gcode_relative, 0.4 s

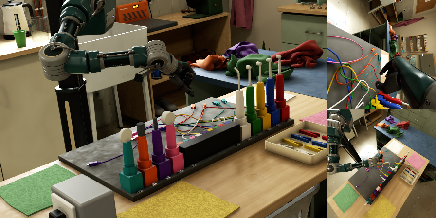R 453 -294 146, 58 7 -81, -12 99 0, 10, tips 15 29 124, 15 65 125, 7 44 74, -10 40 66, -21 39 59. Base. Camera 688 -1990 710, -18 92 -34, 98 16 -8

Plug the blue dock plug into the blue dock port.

G91 G1 X-77.4 Y-26.9 Z-43.5 A0.1 B-0.1 C13.5 S10.2
